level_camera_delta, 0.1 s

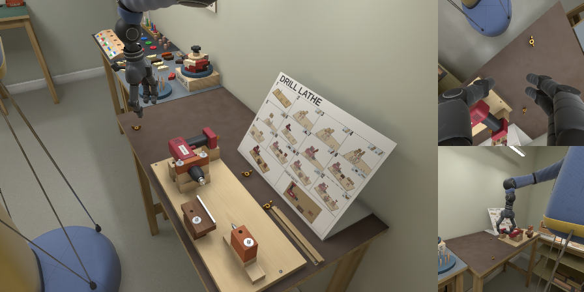R -259 568 936, 3 100 4, 23 -5 97, 61, tips 0 -43 177, 15 40 178, -15 41 178. Base. Camera 749, 0 63 78, 100 0 0

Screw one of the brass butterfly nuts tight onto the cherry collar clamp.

R491501517500505500491t500505500i500495500m500495500 B500500500
